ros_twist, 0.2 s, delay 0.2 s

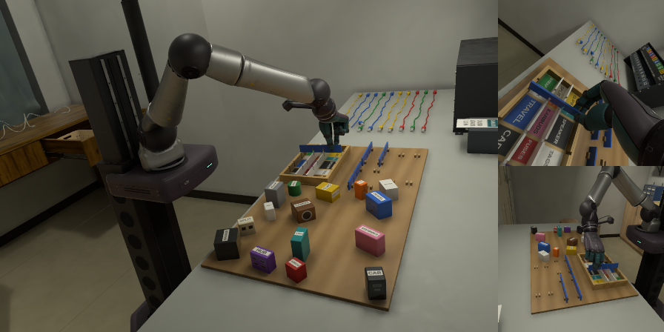R 505 276 849, 4 4 -100, -1 100 4, 0, tips 15 41 124, 24 55 125, 6 54 126, -9 41 58, -20 38 57. Base. Camera 861 -785 1300, -49 77 -40, 87 47 -17

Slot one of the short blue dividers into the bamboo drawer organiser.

twist: {linear: {x: -0.001, y: 0.002, z: -0.014}, angular: {x: -0.03, y: -0.03, z: 0.00}}
gripper: {position: 0.000}
thumb: {thumb_x: 0.000, thumb_y: 0.000, thumb_z: 0.000}
index: {index_x: 0.000, index_y: 0.000, index_z: 0.000}
middle: {middle_x: 0.000, middle_y: 0.000, middle_z: 0.000}
ring: {ring_x: 0.000, ring_y: 0.000, ring_z: 0.000}
little: {little_x: 0.000, little_y: 0.000, little_z: 0.000}
cmd_vel: {linear: {x: 0.000, y: 0.000}, angular: {z: 0.00}}
